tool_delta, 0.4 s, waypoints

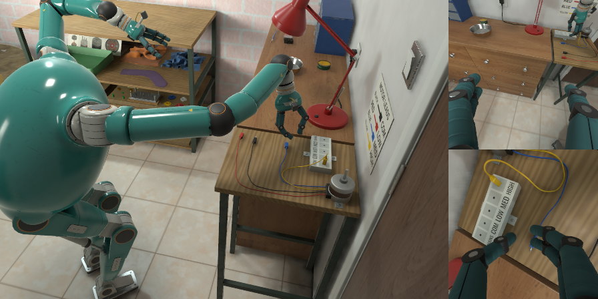R 261 712 956, 29 93 -24, -94 23 -25, 21, tips 0 -20 146, 12 19 147, -12 19 147. L -230 580 1315, 83 55 -7, -7 -3 -100, 126, tips 0 75 145, 12 -74 147, -12 -74 147. Base. Camera 797, 2 64 77, 100 -3 0

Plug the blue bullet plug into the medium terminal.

R477509507480467533499t500501500i500500500m500500500 L500500500 B500500500
